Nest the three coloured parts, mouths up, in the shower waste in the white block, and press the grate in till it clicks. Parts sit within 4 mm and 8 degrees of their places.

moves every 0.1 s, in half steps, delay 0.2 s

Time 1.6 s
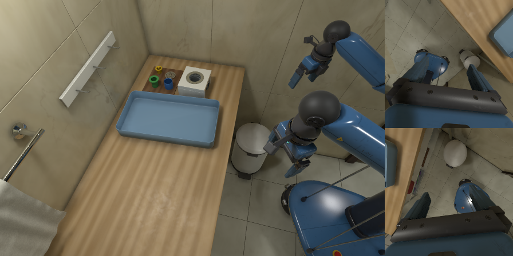C555 R603672421488599504590509543094e671639372 L556651325495600503470496595094e628616291

hold
R496494505504500502500 L502500496500502504500
R488488512509500504500 L502498492497504510500
R479478521517500506500 L501496485496506518500
R469470527524498510500 L501494479497510525500
R464464534528498511500 L502494472496512531500
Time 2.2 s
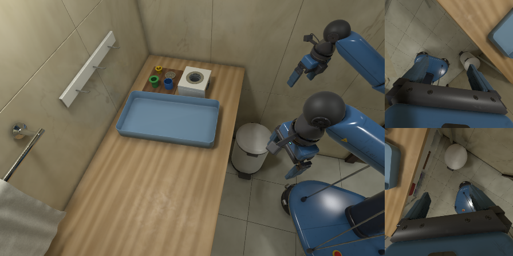C555 R601671422486599509590509544094e670639372 L556651324489599501472496596094e630617291

R460460536531498513500 L503492470495512533500
R459458538531498513500 L503492470493512532500
R459458538531498513500 L502490472493512532500
R458458537533498514500 L501490474495512533500
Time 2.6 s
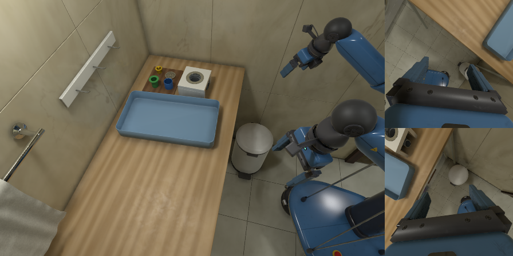C555 R593663430477592530588507547094e669639373 L556649318466594500482493598094e640626286

R458458535533498514500 L501492474494512535500
R460458536531498515500 L504492473494512535500
R460456536531498515500 L504490473495512533500
R461456535531498513500 L504488473494512530500
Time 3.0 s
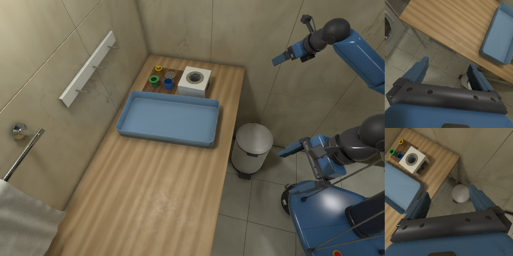C555 R583653439467579551587504549094e667639374 L557647312443582500493495600094e653633280

R463460531530498512500 L503490475494512530500
R472468526524500510500 L502492481496510527500
R481478517516500508500 L502494486498506519500
R489488510509500504500 L502496492499502511500
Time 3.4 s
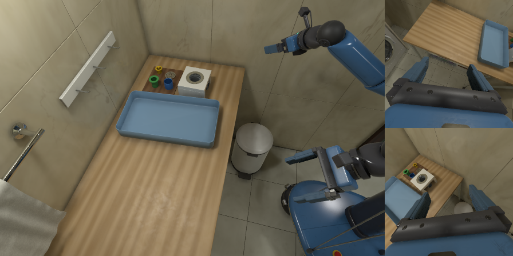C555 R575644446460562567586501551094e665639375 L558645306426567503504499600094e666637273

R496494505
hold
hold
hold
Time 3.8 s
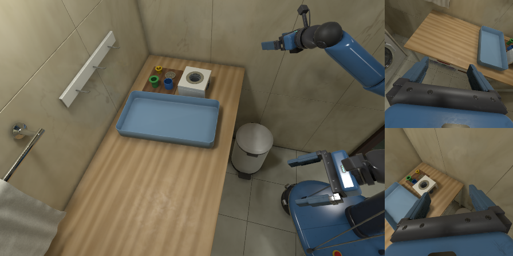C555 R573642448458557571586500551094e664639375 L558644305421561504505500600094e671638271

B501500500
B503500500
B506499499
B510499499
B513499499
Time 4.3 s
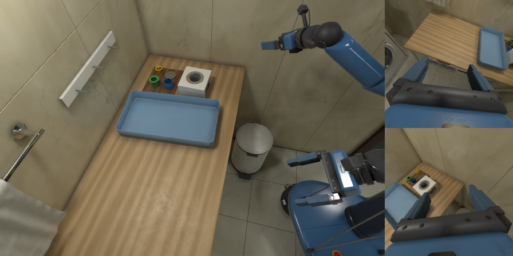C555 R572641448458557571586500551094e663639375 L558644305421561504505500600094e671638271

B516498498
B518497497
B521497498
B524498498
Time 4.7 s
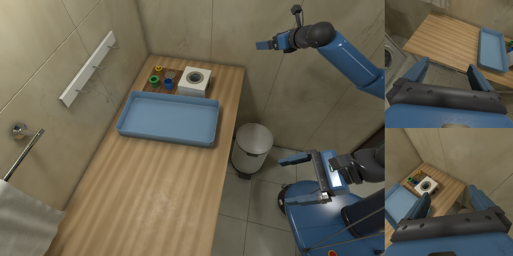C555 R566642448459557571586500550094e658639375 L551644306421562505506500600094e665638271

B526497497
B528497496
B531496496
B533496496
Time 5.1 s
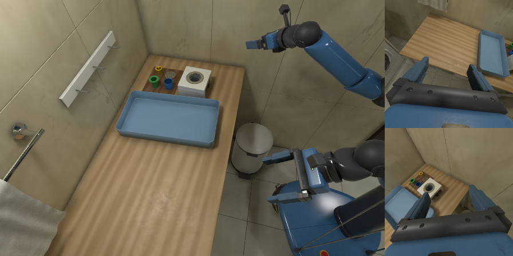C555 R558642449459557571587500550094e648639376 L542644307421561505507500600094e654638271

B534496497
B536496496
B537496496
B538496496
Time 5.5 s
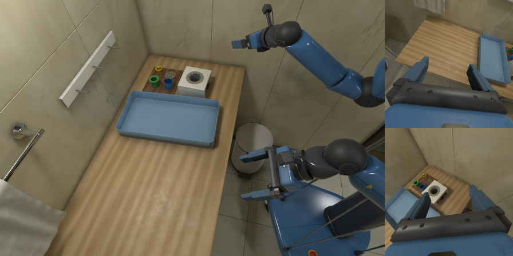C555 R543642451460557572587500549094e634639376 L524644309421562506508500600094e639638272

B539495496
B539495495
B539495495
B540496495
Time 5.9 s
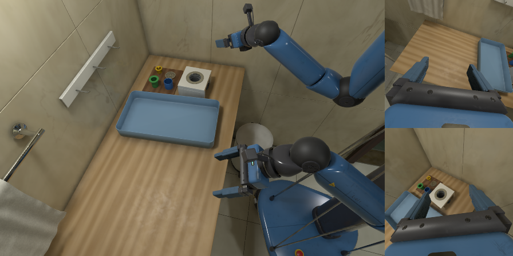C555 R527641453461557572588500547094e617639377 L507644311422562508509500600094e621638272

B540496496
B539495496
B537495496
B537496496
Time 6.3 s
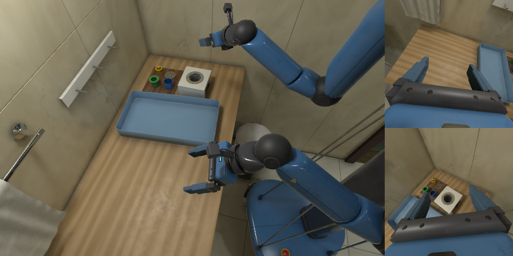C555 R511642456462557573589500546094e600639378 L489644314422562509511500599094e602638273

B536496496
B534496496
B532496496
B531496496
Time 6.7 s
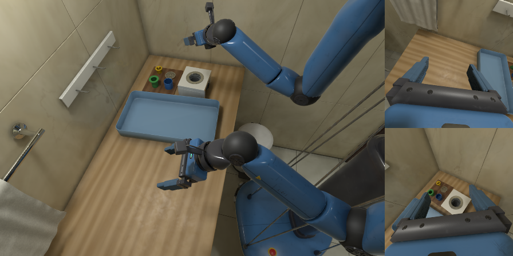C555 R496642458463557573589500545094e584639380 L472644317422562510512500599094e585638275

B529497497
B526497497
B524497497
B522498498
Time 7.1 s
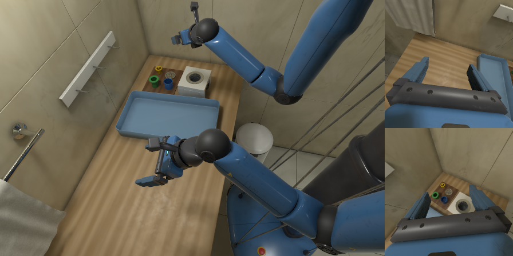C555 R484642460464557574590500544094e571639381 L458644319422562510513500599094e570638276

B519498498
B515498498
B512499498
B510499499
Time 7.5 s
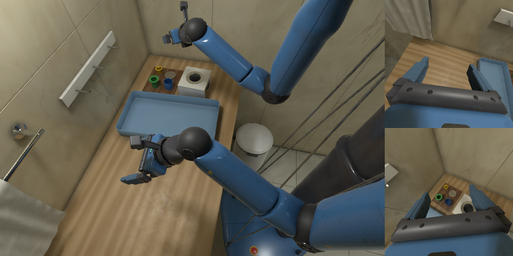C555 R476642462465557574590500543094e561639382 L449645321422562511514500599094e560638277

B507499500
hold
hold
hold
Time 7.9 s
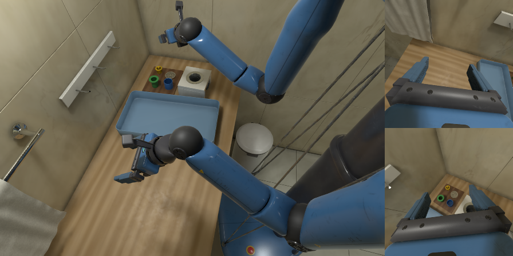C555 R472642462465557574590500543094e557639382 L445644321422562511514500599094e555638277

hold
R500506500e500506500 L500506500e500506500
R498520499e500518500 L498520499e500518500
R498532499e500532500 L498532499e500532500
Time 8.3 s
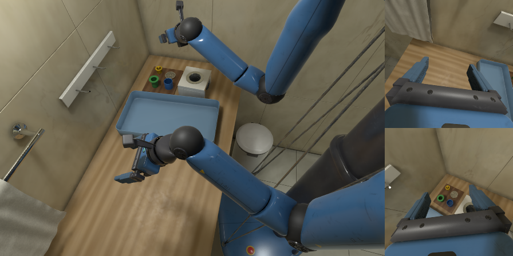C555 R473642462465557574590500543094e557639382 L446644321422561511514500599094e555638277

R500540500e500540500 L500540500e500540500
R502550501e503542499 L502550501e503542499
R502548501e503542499 L502548501e503542499
R502544501e501540498 L500544500e501542498
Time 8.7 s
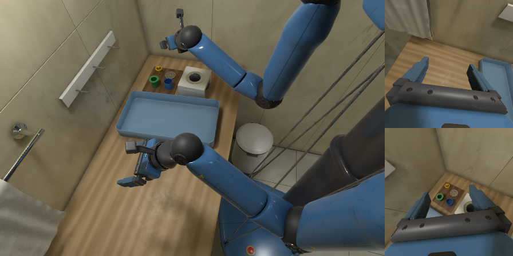C555 R472650462465557574590500543094e557645382 L445653321422562511514500599094e556645277

R500538500e500540500 L500538500e500540500
R500538500e500540500 L500538500e500540500
R500538500e500540500 L500538500e500540500
R500538500e500540500 L500538500e500540500
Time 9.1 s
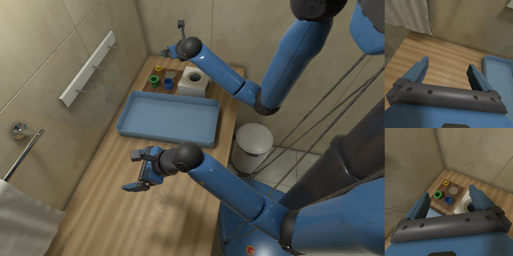C555 R473660462465557574590500543094e558654382 L446663321422562511514500599094e556654277

R501540498e500540500 L500540500e500540500
R501542498e500540500 L500540500e500540500
R500540500e500540500 L501538498e500540500
R500536500e499540502 L501538498e500540500
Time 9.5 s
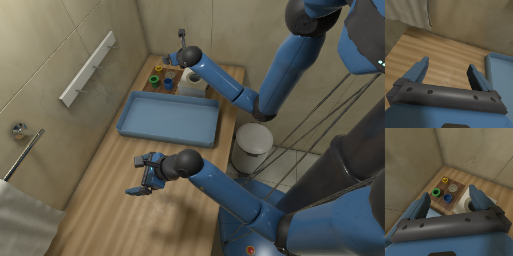C555 R473669462465557574590500543094e558663382 L446672321422562511514500599094e556663277

R500536500e499540502 L500538500e500540500
R500532500e497540501 L500530500e497540501
R500520500e496532503 L502518501e496532503
hold
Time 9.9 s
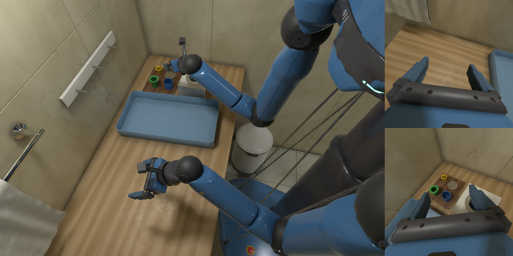C555 R473678462465557574590500543094e558672382 L446680321422562511514500599094e556672277

L500500500
hold
hold
hold
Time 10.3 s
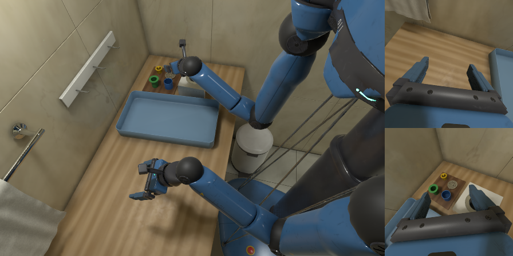C555 R472679462465557574590500543094e557677382 L446682321422562511514500599094e555676277

R496510503495502497460
R492520507487502496460
R487530514478502491460
R483536516472504489500
